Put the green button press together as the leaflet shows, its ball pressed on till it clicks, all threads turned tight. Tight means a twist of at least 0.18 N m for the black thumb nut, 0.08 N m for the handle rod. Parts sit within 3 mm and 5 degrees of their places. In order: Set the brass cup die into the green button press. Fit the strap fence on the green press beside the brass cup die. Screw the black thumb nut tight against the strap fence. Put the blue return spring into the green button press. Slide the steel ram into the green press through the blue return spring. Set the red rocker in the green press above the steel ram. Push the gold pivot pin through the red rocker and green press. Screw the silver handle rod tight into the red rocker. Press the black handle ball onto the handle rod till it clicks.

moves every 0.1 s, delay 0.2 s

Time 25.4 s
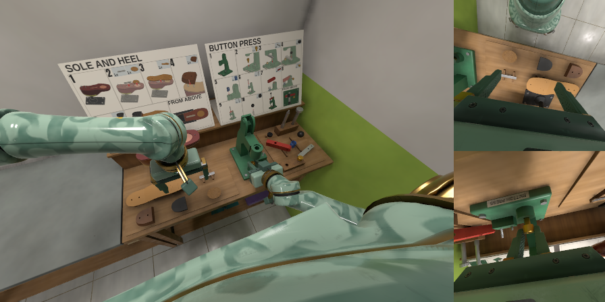C554 R521634331471555578406501465021e602597255 L465608296500600500406500466110e397537276

hold
hold
R500501499
R500502499
hold
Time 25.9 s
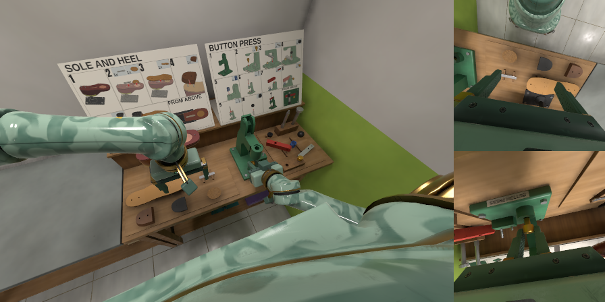C554 R521634332471555579406501465021e602597255 L465608296500600501406500466110e397537276

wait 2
R501503500
R500503499
hold
R501503500
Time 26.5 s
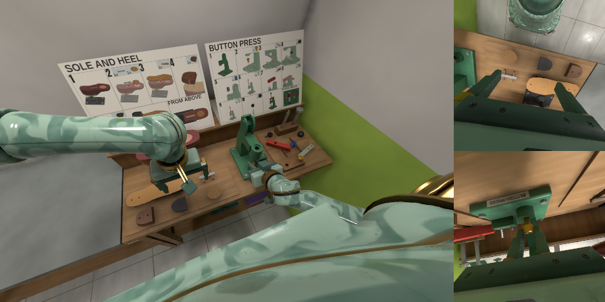C554 R521634332471554579406501465021e602597255 L465608297500600501406500466110e397537277

R501503499
R500502499
R499503499
R499503500
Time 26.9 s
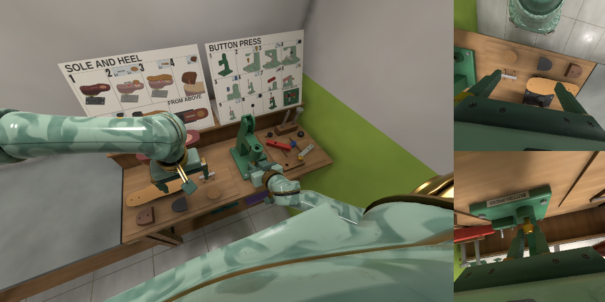C554 R522634332471554579406501465021e602597255 L465608297500600501406500466110e397537277

hold
R499502501
R500502502
hold
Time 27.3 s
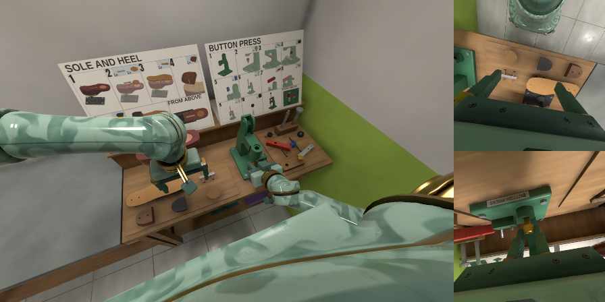C554 R521634332471554579406501465021e601597255 L465608297500600501406500466110e397537277

R501503501
hold
R502502500
R502502500499500499500
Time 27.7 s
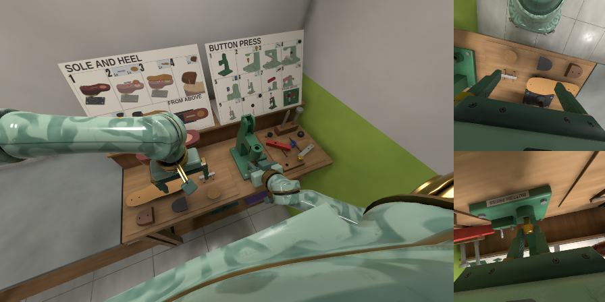C554 R521634332470554579406501465021e602597255 L465608297500600501406500466110e397537277

R502503499
R501503498
R501503497
hold
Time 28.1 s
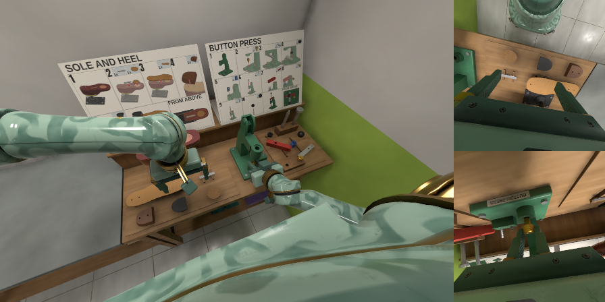C554 R522634332471554579407501464021e602597255 L465608297500600501406500466110e397537277

R499502498
R500502500
hold
R501503500
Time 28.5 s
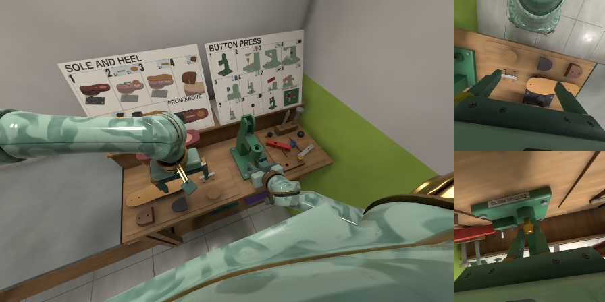C554 R521635331471554579406501465021e601597255 L465608296500600501406500466110e397537276

hold
hold
R500502500499499499500
R498503501
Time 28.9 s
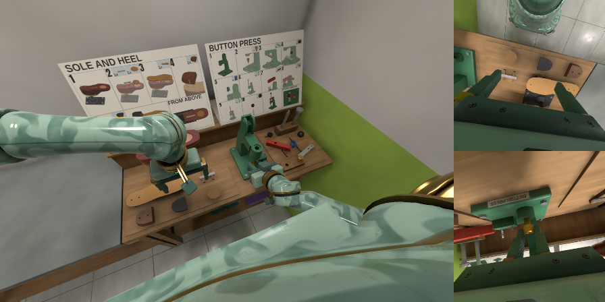C554 R522635331471554579406501465021e602597255 L465608297500600501406500466110e397537277

hold
R497503502
R497502502
R497503503
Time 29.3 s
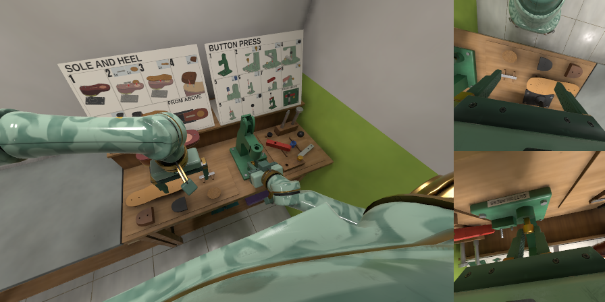C554 R521635331471555578407502464021e601597255 L465608297500600501406500466110e397537277

R497503503
R497502503
R499502502
R501502501
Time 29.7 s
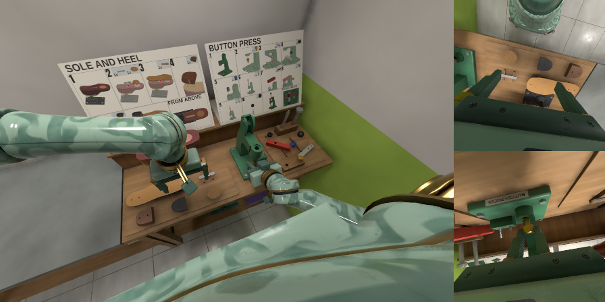C554 R521634332470555578407501464021e601597256 L465608297500600501406500466110e397537277

R503502501
R504502501
R504502500
R504503499
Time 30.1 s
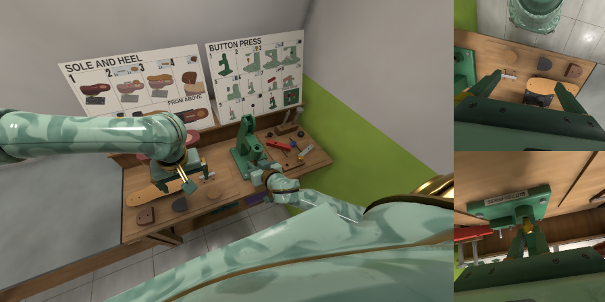C554 R521634332470555578407501464021e602597256 L465608297500600501406500466110e397537277

R503502498
hold
R501503498
R501503497
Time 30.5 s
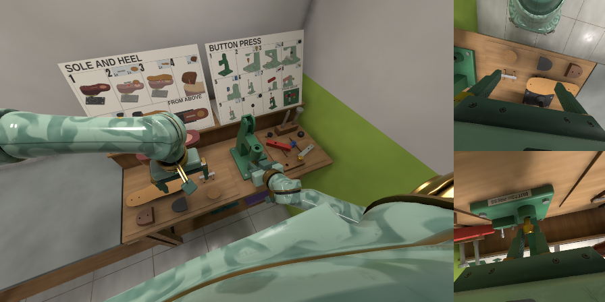C554 R522634332470554578407501464021e602596256 L465608296500600501406500466110e397537276

hold
R501503496
R500503496
hold
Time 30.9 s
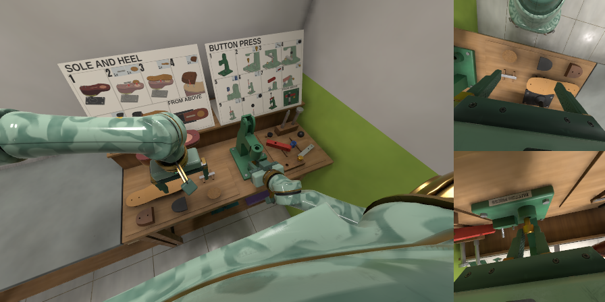C554 R522634332470554579407501464021e602596255 L465608297500600501406500466110e397537277

R498502497
R498503497
R498503497
R498503498
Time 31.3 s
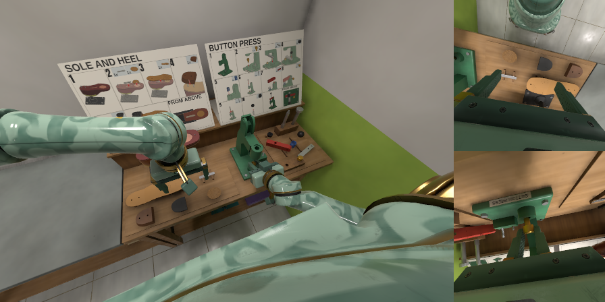C554 R522634331471554579407502464021e602597254 L465608296500600501406500466110e397537276

hold
hold
R500500499
hold
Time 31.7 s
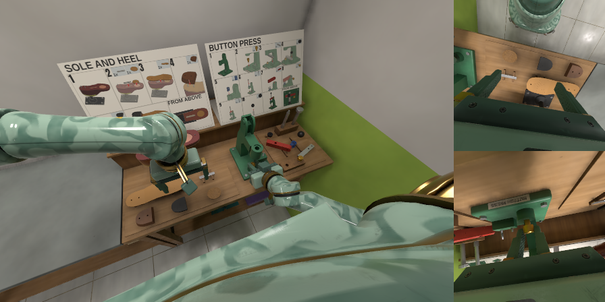C554 R521636331471555578407501464021e601597254 L465608296500600501406500466110e397537276

R500501499
R500502499
R500503499
R500503499499500500500
R500503499
R500503499
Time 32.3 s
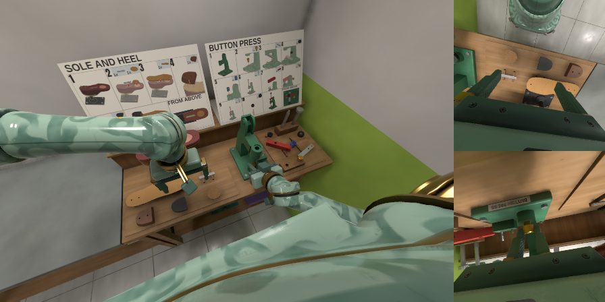C554 R521637331470555578407501464021e601597254 L465608296500600501406500466110e397537276

R500502499
R500502499499500499500
R500502500
R500503499
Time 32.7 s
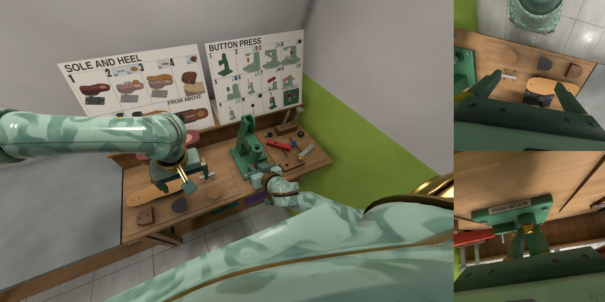C554 R521638331471556578407501464021e601597254 L465608296500600500406500466110e397537276

R500502499
R500503499
R501504499499500499500
hold
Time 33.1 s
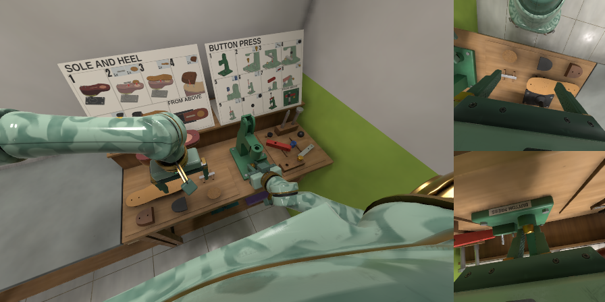C554 R521638331471556578407502464021e601598254 L465608297500600501406500466110e397537277

hold
R500504500498500500500
R500503500
hold
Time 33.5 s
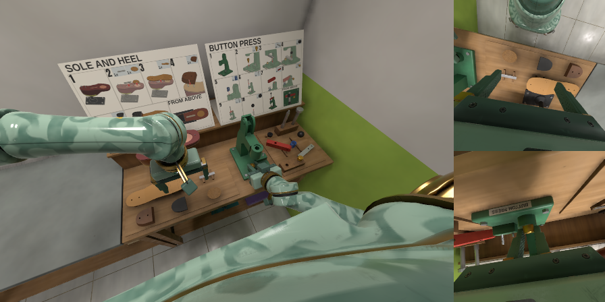C554 R521639331471556577407501464021e601598255 L465608297500600501406500466110e397537277

R500500500500500500500
hold
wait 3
R500500500500500500510
hold
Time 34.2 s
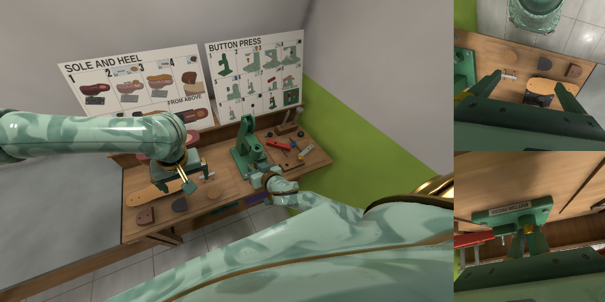C554 R521638331471557577407501464021e601597255 L465608296500600501406500466110e397537276

hold
hold
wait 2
R504493491
R510485484499501500503
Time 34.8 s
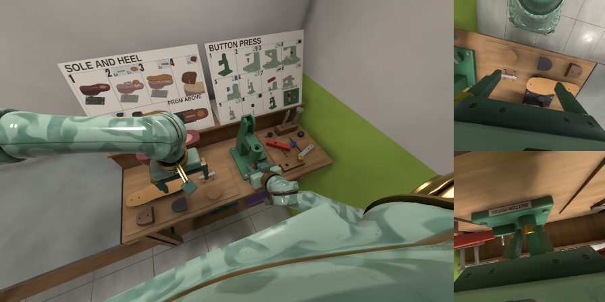C554 R521639331471557577407501464031e601597255 L465608296500600501406500466110e397537276

R526479487494507502500
R540477498488515503500e521481496
R551481511484520504500e520479506
R556487520481523505500e518480514
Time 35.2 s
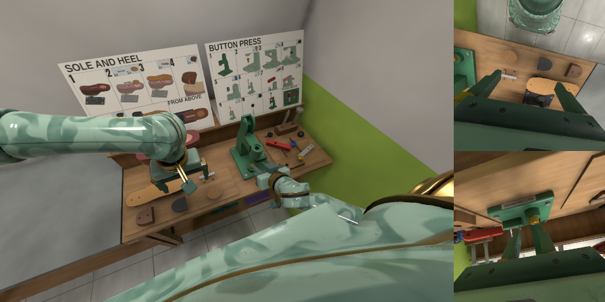C554 R531631327477563574404496473034e607592252 L465608297500600501406500466110e397537277

R557493526480524505500e515481520
R556496529480524505500e512481524
R556499531480524505500e510480527
R556500531479524505500
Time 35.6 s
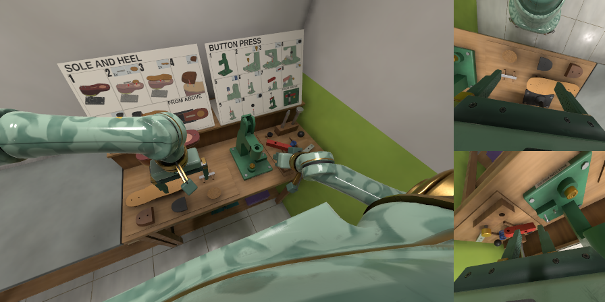C554 R554628337493580559401486508034e614583258 L465608296500600501406500466110e397537276

R555500531480524505500
R553500530480524505500
R552502529480524506500
R550506527480524506500
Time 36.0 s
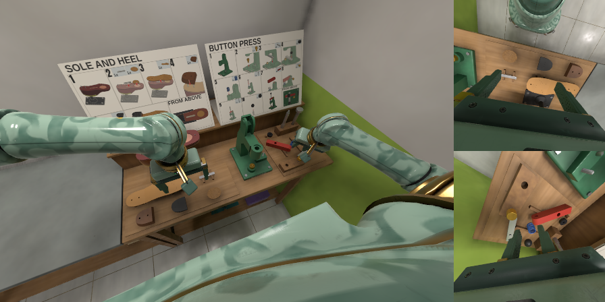C554 R577628349503594534412486545034e617574271 L465608296500600501406500466110e397537276

R541519522481523505500e484504533
R528531514483520504500e476517529
R513533505488514503500
R504526500493508501500
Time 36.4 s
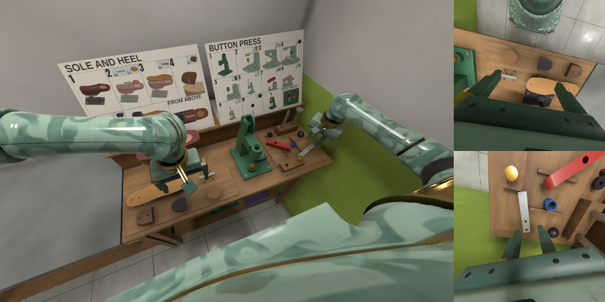C554 R594635358501600507432496573034e612574285 L465608296500600501406500466110e397537276

R499516498
R499506499
hold
hold
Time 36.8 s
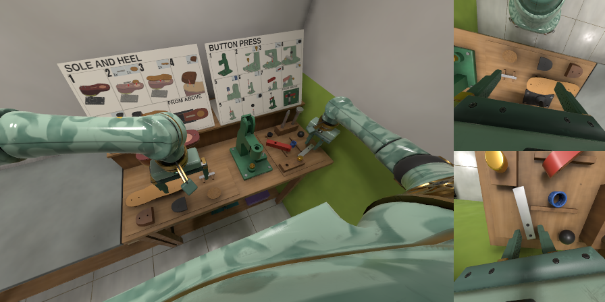C554 R595643359500600500438500578034e607578288 L465608296500600501406500466110e397537276

R500505499
R500510498501500500500
R500512498
R500510499
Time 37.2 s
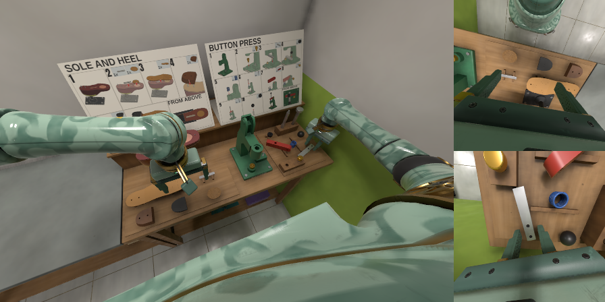C554 R595645358500600501438500578034e607579287 L465608296500600500406500466110e397537276

R500506500
R500502500
hold
R500500499500500501476
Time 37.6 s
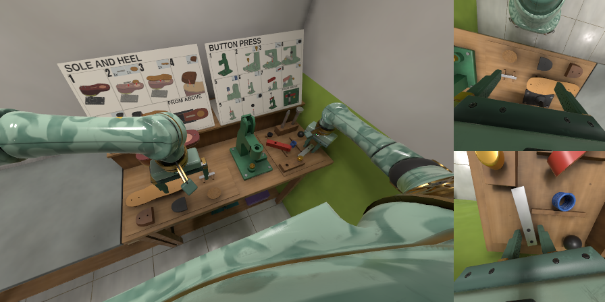C554 R595648358500600501438499578034e606580287 L465608296500600500406500466110e397537276

hold
R500499500500500500500
hold
hold
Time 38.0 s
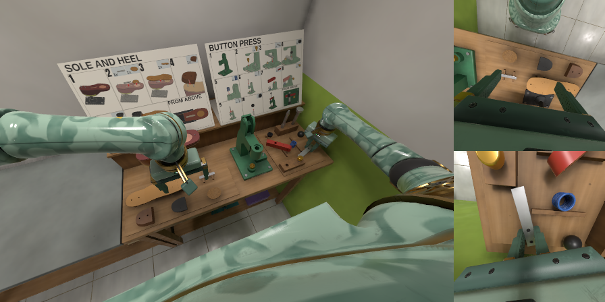C554 R595648358500600501438499578019e606580287 L465608296500600501406500466110e397537276

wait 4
R500499499
hold
hold
hold
R500488500
R499475499
R499461498
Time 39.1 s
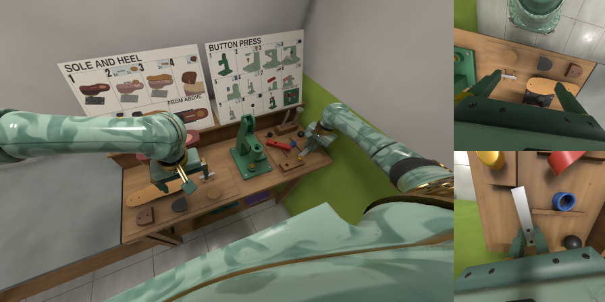C554 R595646358500600501438499578019e607579287 L465608296500600500406500466110e397537276

R495454496500501500500
R483457490500503500500
R469468482499505501500e511483497
R458483476499507501500e505493497
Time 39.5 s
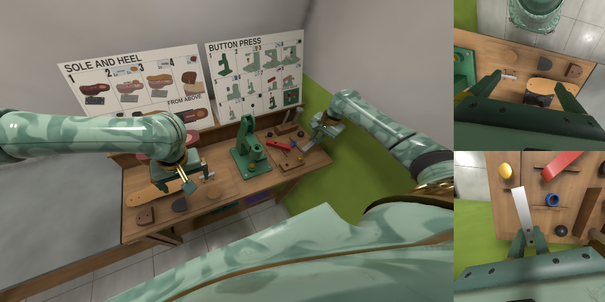C554 R592629356500600502439499579019e613570286 L465608296500600500406500466110e397537276

R453495473499508501500e500500499
R451502471499508501500e497505501
R450504472499508501500e493510503
R450504473499508501500e489514506
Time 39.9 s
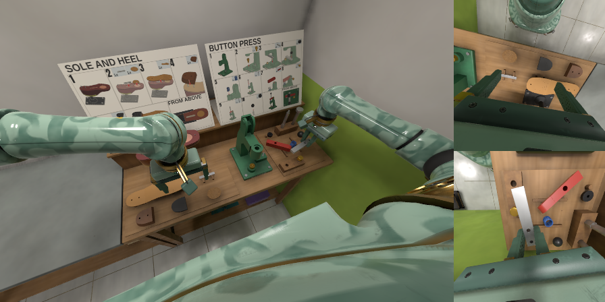C554 R574626346500600501448499585019e614569285 L465608296500600500406500466110e397537276

R449504475500507501500e484517509
R448505481500507500500e477522513
R447505489500507500500e469525518
R449506502500507501500
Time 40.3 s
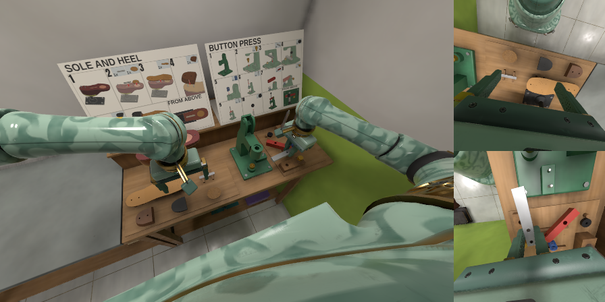C554 R553628337500600501457499590019e608576289 L465608296500600501406500466110e397537276

R454506512500505501500
R464505515500503501500
R475503513500502500500e481497519
R488501507e494491513
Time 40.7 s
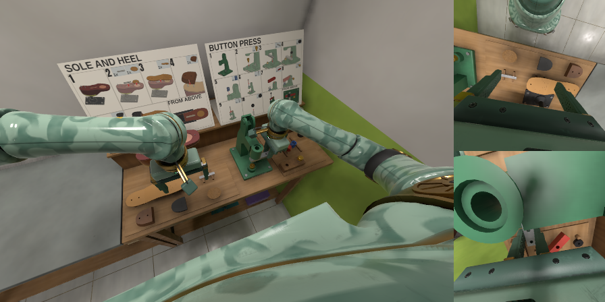C554 R534630340500600500464500593019e593584298 L465608296500600500406500466110e397537276

Re500494505
R500500499500500501500
hold
hold
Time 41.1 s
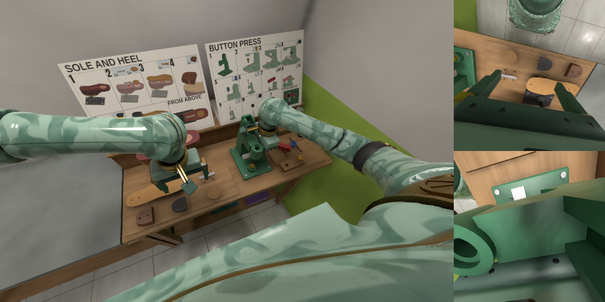C554 R531631342500600500465500594019e591582301 L465608297500600500406500466110e397537276

R501501500
R502503500500501499500
R502505500
R501505500
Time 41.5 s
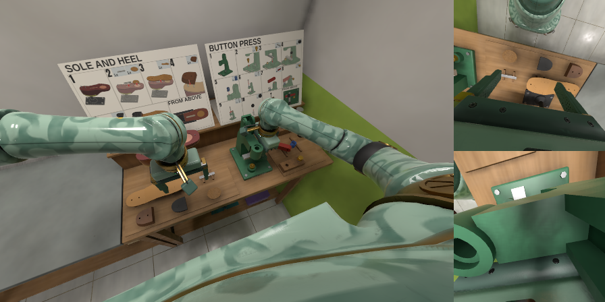C554 R531632342501600500465500594019e591583301 L465608297500600500406500466110e397537276

R500505499
R499505499
R500505499
R500505500
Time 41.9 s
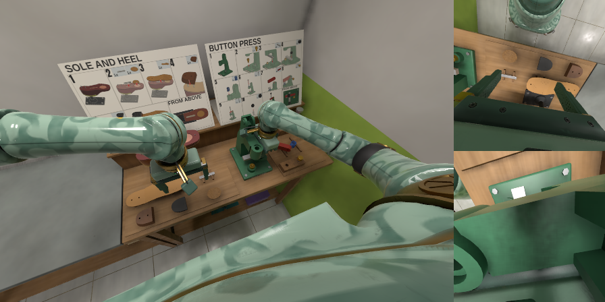C554 R531634342501600500466500594019e590584301 L465608297500600500406500466110e397537276

R500505500
R500505499
R500505499
R500504499
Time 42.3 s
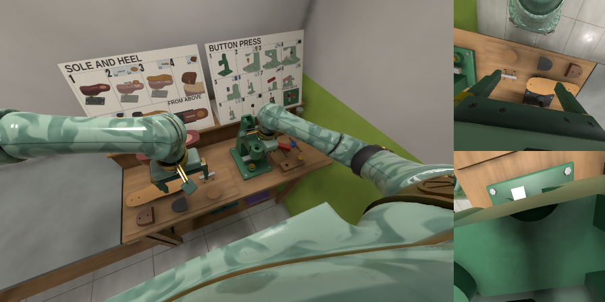C554 R531637342501600500466500594019e590585300 L465608297500600500406500466110e397537276

R500504500
R501504500
R500503500
hold
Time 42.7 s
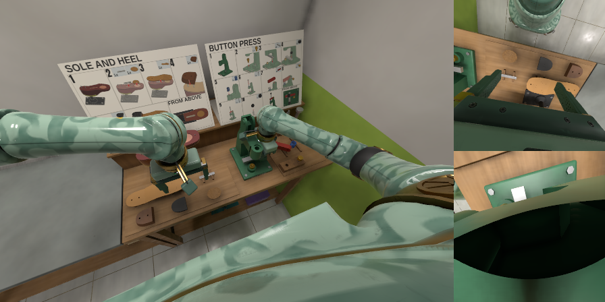C554 R531639342501600500466500594019e590586299 L465608297500600500406500466110e397537276

hold
hold
R500499499500500500510
hold
hold
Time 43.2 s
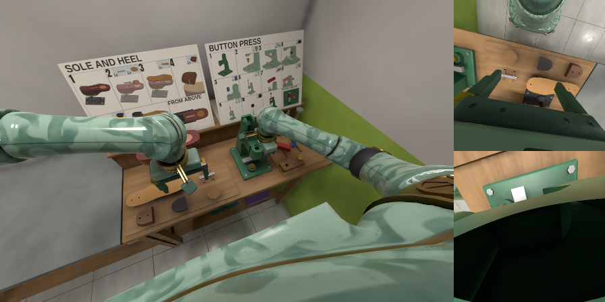C554 R531639342501600500466500594027e590586299 L465608297500600500406500466110e397537276

hold
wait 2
R500488500
R499475500500499500500e506485510
R498470500e514459524
